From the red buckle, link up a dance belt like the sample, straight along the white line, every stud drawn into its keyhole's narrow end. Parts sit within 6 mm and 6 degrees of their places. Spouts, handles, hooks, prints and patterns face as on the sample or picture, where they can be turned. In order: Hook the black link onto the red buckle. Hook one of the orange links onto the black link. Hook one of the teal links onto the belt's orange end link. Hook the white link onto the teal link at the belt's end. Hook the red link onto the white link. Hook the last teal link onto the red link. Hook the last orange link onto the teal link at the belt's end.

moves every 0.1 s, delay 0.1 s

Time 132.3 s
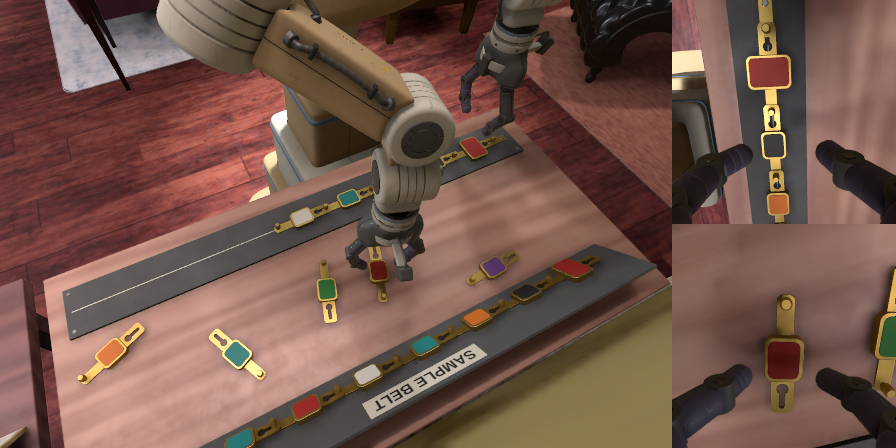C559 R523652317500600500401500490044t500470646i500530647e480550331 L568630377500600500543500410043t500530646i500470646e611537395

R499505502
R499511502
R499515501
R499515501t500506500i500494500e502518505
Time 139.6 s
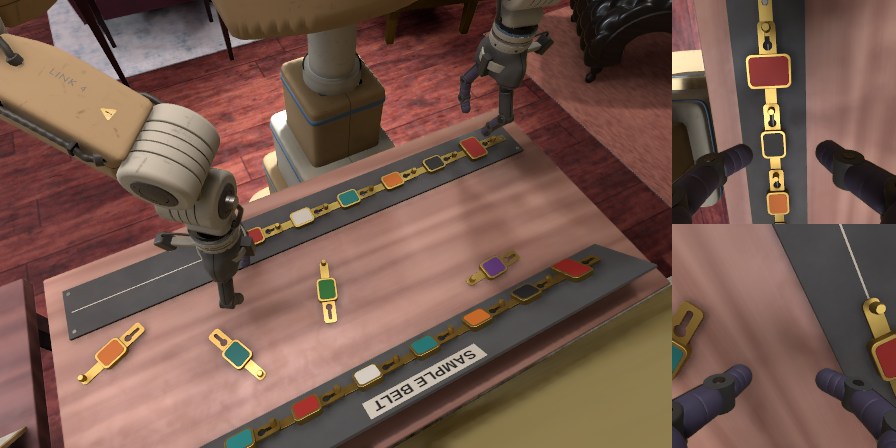C559 R467651306501600501515499599044t500469646i500530646e424553323 L568630377500600500543500410043t500530646i500470646e611537395

R501502450499532500500
R501502466498523500500
R501501480498514500500
R501500491499507500500
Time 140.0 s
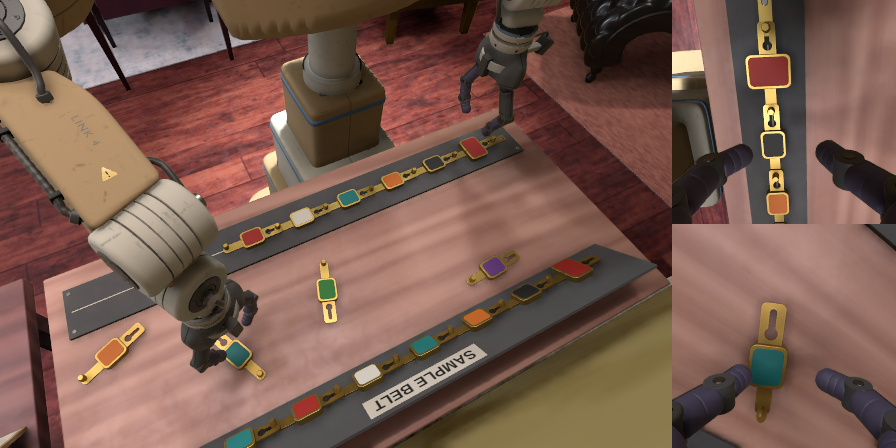C559 R466652285501600501556499583044t500469646i500530646e435556321 L568630377500600500543500410043t500530646i500470646e611537395

hold
hold
hold
hold
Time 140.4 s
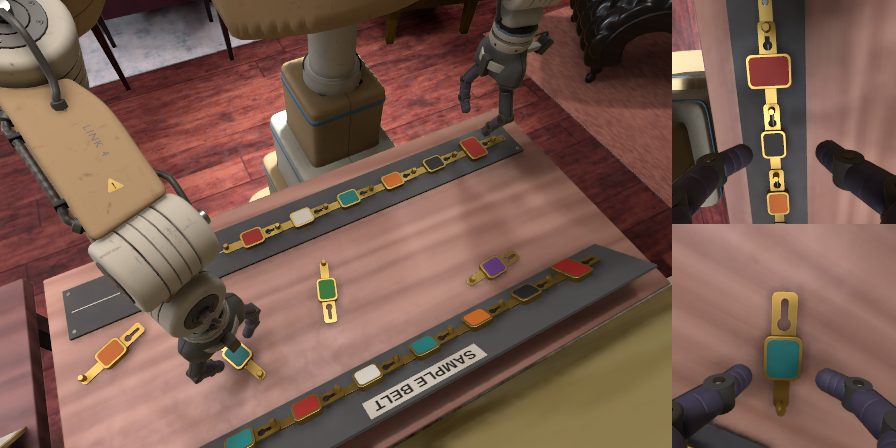C559 R467652283501600501561499579044t500469646i500530646e438557321 L567630377500600500543500410043t500530646i500470646e611537395

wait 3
R499505502
R499511502
R500515502499500501500
R500515502t500506500i500495501
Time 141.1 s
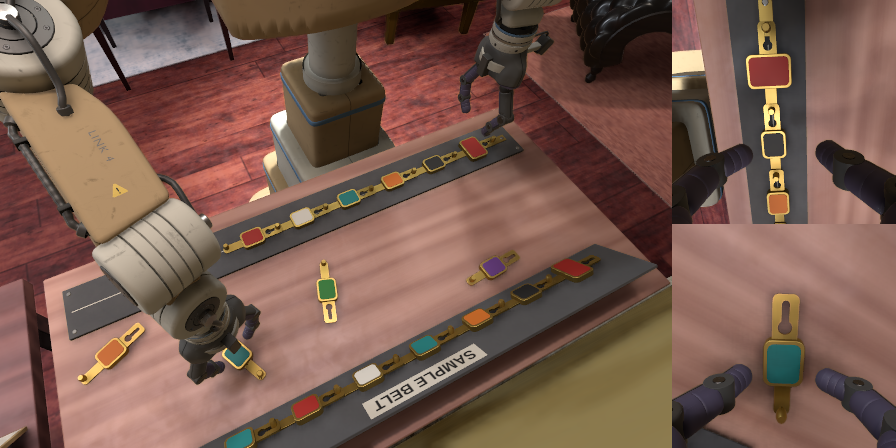C559 R466655283501600501561499579044t500469646i500530646e438558321 L568630377500600500543500410043t500530646i500470646e611537395

R500511502t500503499i500498500
R500505502t500510497i500486497
Rt500505500i500495500
R500499502t500503501
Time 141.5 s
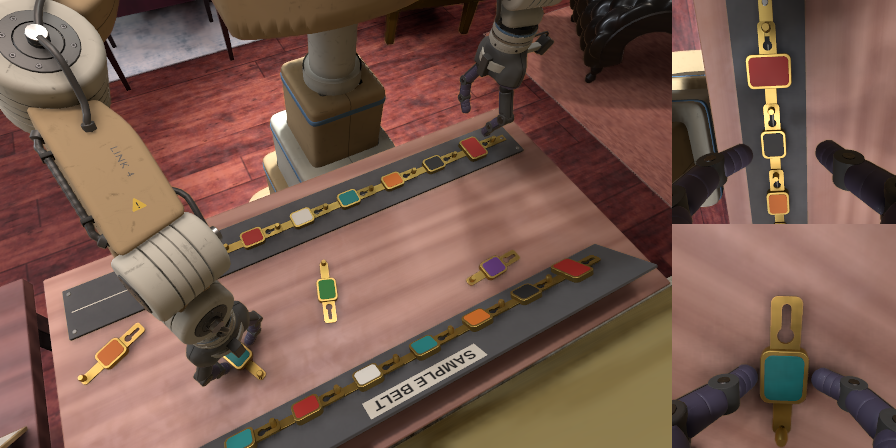C559 R466660283500600500561500579035t500474645i500526646e441562322 L568630377500600500543500410043t500530646i500470646e611537395

Rt500503500i500494499
Rt500512496i500480493
R500498502t500521491i500468486
R500494502t500521490i500468485
R499488502t500523490i500467485
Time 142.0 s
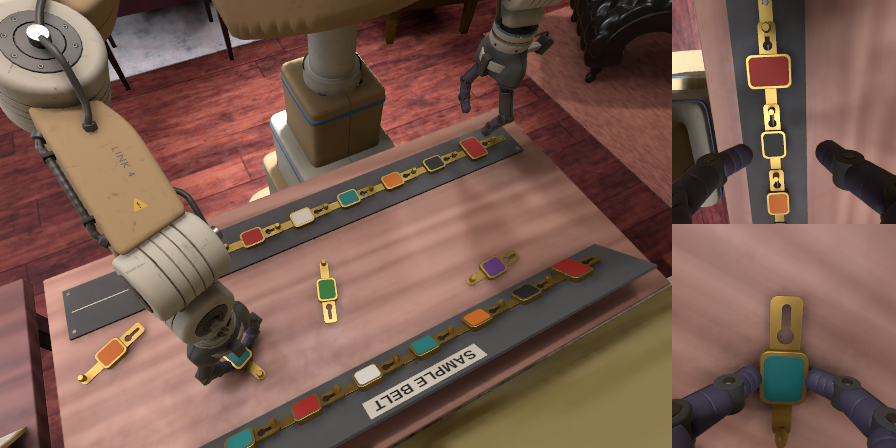C559 R466660283500600500561500579028t500477645i500522646e441562322 L568630377500600500543500410043t500530646i500470646e611537395

R499481504500503500500
R498477507500507500500
R496479512500516500500
R493486519500526500500
